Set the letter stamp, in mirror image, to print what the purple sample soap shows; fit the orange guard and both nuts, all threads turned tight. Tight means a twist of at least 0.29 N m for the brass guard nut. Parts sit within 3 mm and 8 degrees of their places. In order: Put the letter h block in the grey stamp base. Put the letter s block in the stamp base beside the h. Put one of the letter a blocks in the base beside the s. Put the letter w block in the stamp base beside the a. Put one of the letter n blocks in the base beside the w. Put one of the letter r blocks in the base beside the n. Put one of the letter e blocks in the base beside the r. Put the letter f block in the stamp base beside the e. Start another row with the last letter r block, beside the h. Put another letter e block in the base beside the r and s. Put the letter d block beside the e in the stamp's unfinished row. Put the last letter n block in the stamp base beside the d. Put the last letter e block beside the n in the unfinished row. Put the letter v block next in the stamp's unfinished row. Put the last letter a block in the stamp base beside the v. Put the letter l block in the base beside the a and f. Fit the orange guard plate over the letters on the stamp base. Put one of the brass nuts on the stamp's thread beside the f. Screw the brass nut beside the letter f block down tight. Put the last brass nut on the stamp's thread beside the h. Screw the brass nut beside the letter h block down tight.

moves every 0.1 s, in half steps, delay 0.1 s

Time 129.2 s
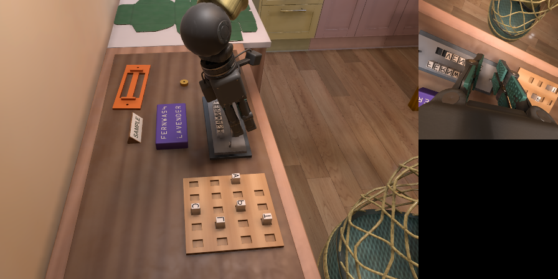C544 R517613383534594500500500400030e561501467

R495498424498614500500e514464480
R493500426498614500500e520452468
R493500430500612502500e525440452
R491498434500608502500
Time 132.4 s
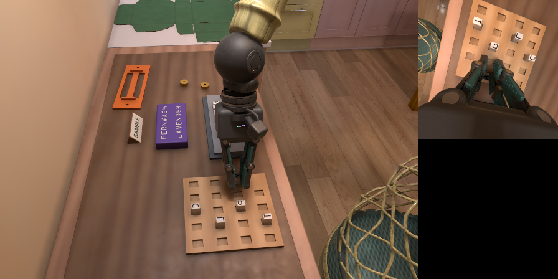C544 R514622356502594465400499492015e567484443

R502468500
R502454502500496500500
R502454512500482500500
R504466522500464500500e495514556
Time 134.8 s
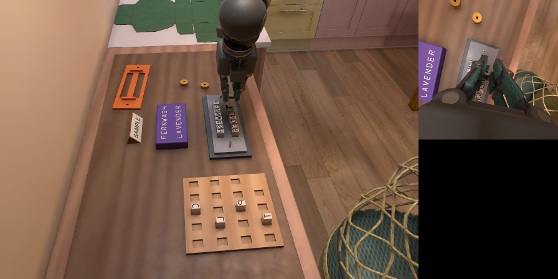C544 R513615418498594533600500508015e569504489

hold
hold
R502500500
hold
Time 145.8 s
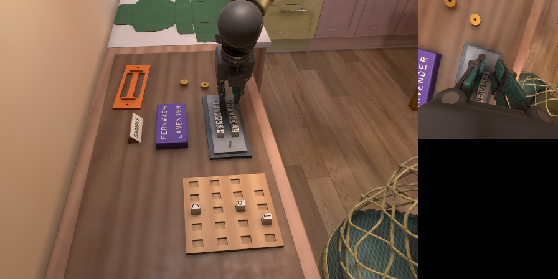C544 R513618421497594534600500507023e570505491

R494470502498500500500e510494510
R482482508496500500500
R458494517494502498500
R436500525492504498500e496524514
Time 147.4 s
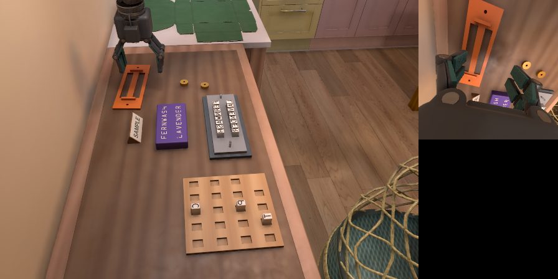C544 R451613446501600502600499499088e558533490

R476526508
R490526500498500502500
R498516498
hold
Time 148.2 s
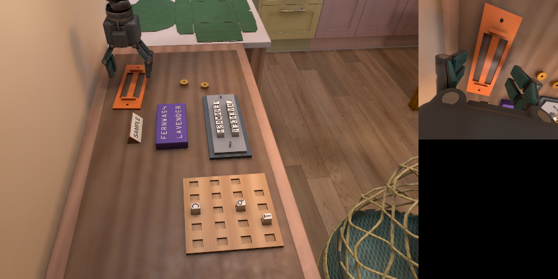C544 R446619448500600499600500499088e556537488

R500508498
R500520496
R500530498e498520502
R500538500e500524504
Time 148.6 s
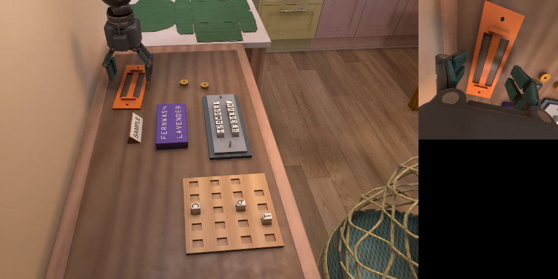C544 R446623447499600500600501498088e556538488

R500536500e500520502
R500522498
R500510498
hold
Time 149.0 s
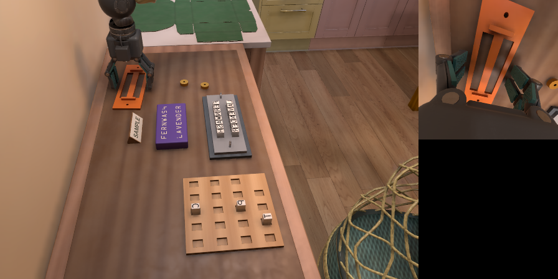C544 R446629447499600500600501498088e555541488

hold
R500500500500500500477
hold
hold
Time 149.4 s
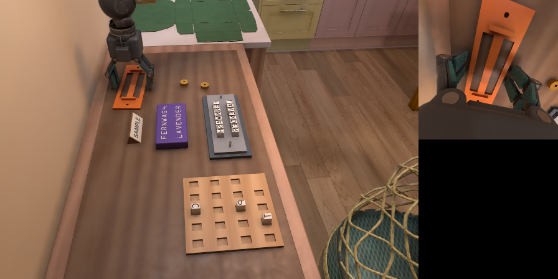C544 R446629447499600500600501498081e555542488

hold
hold
R502494500
R502482500
R500458500
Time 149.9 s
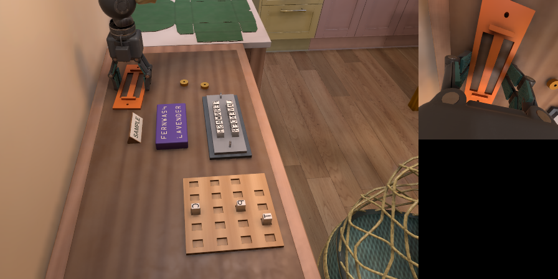C544 R446628447499600500600501498073e556541488

R500440498
R502436498e508472504
R506448496
R518470488500498500500
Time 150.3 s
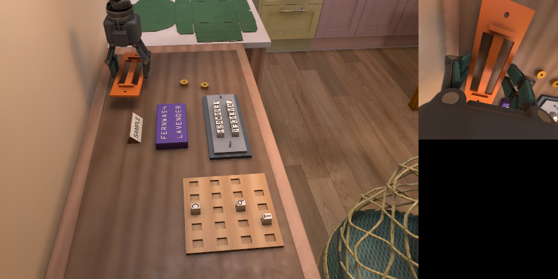C544 R447616447499600500600501498073e557535489

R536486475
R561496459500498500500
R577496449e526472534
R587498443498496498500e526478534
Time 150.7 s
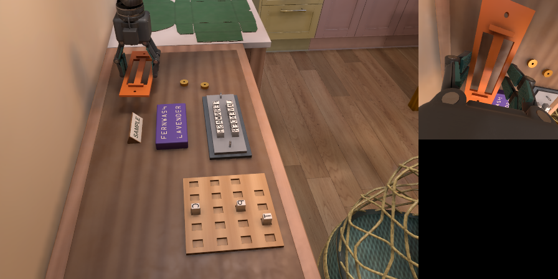C544 R458614439498600501600502500073e562528495

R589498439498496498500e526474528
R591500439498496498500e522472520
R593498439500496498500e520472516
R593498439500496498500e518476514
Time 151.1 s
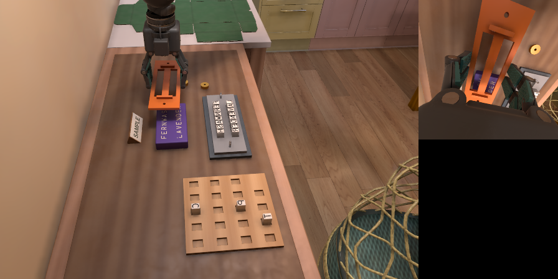C544 R475614428498600500600502503074e566524499

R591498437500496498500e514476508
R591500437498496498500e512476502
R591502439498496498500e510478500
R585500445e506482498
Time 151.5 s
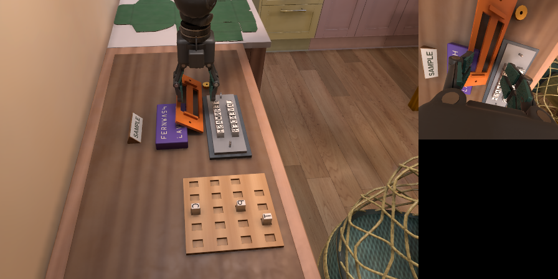C544 R495614415499600500600501505065e569518501

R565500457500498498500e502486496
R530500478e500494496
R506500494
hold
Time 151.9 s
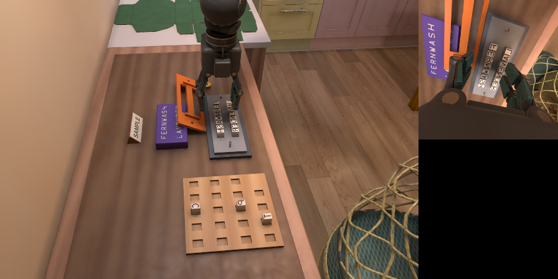C544 R505614408499600500600501507065e570514500

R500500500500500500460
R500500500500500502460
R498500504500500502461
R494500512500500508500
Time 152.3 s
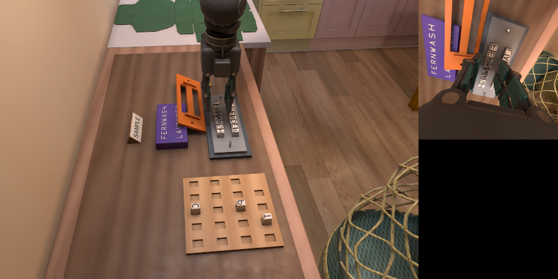C544 R505614408498600500600502507023e570514500

R488500522498500514500
R484498530498500520500
R479500538498500526500
R477502542498500528500e531500540
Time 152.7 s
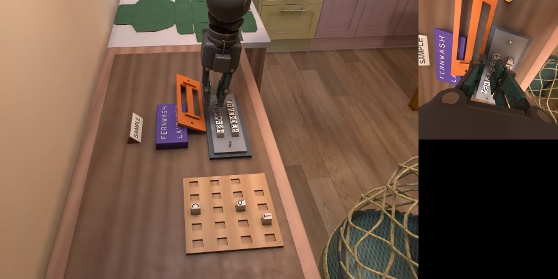C544 R502614414484599499599516506020e575513506

R475500542498498528500e531504542
R475502544498498528500e531504540
R477502542498500528500e531504538
R480502536498500526500e528508534
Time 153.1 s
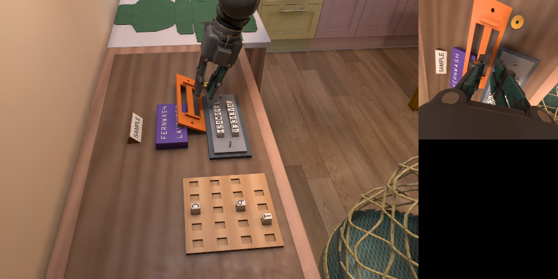C544 R497615423467594497594533507020e580513513

R484506530498500522500e522512528
R486510520500500514500e512512518
R488510510500500508500
R492510504
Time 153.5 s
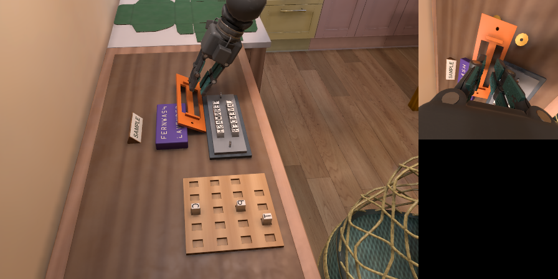C544 R493616428454589496589546506020e585516519

R494510500
R496506500
R498504498
hold
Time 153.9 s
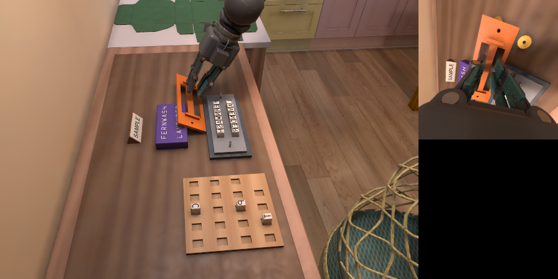C544 R492618428454588496588547506020e584517518

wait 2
R498502500
R496506500
R496508500498498498500
R496508500
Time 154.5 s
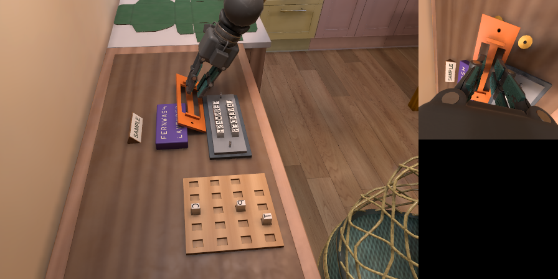C544 R492619428453588496588547506020e584517518

R494508502
R494508500
R496510498
R496510498
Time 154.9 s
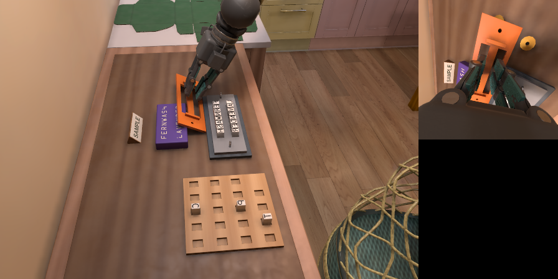C544 R491621429454589494589546507020e583518518

R496510500
R496508500
R496508498
R496508498
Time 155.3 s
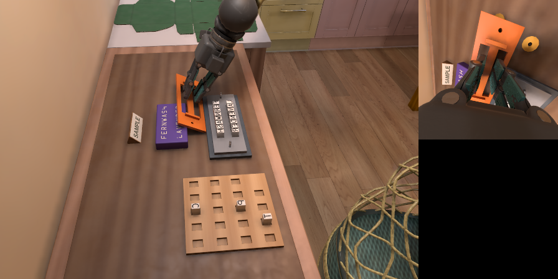C544 R490623429454589494589546507020e582519517

R496506498
hold
R500498500
R500498500500500500489
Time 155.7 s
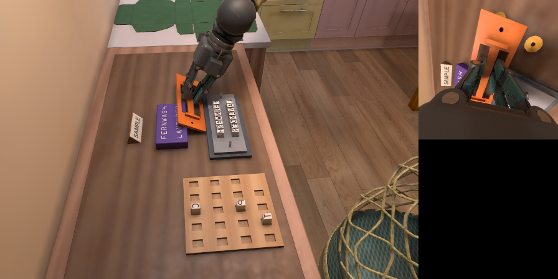C544 R489624428454589494589546507020e581520517

hold
hold
hold
hold
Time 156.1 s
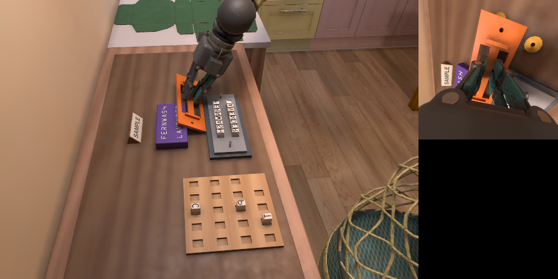C544 R489624428454589494589546507016e581520517

hold
R500496500
R500490500e502500502
R498478498e504496502
R496470500e506488500
R490468506500500496500e506486500
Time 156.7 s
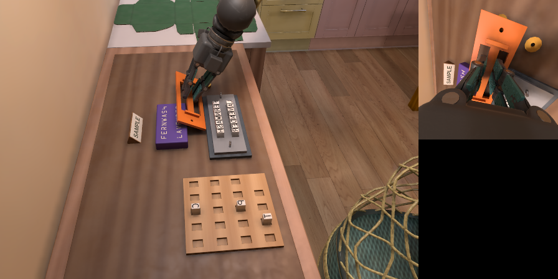C544 R489621428454589494589546507016e582519517

R484472512500500492500e504488498
R470484528502500486500e498496496
R457492541502500482500e488510492
R445496551502500476500e480518488
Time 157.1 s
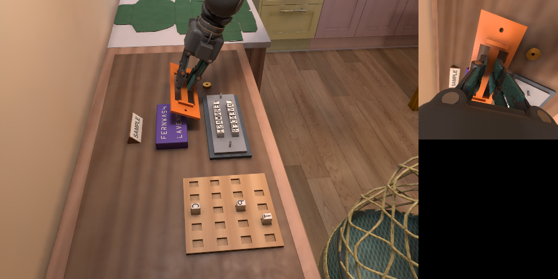C544 R482616434463593495593537507016e581518516

R439498559504500472500e472524482
R437498561504500472500e464528473
R439498559504502472500e462528467
R441498557504502474500e459528461
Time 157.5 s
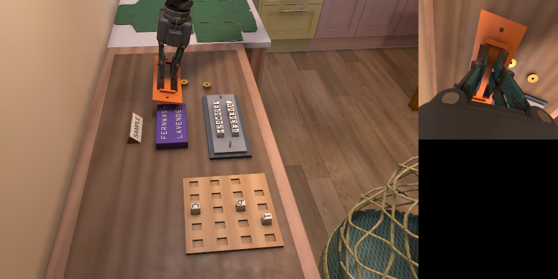C544 R469616447484599498598516508016e574524511

R445500553504500476500
R457504539502500482500
R474510526502500488500
R488520514
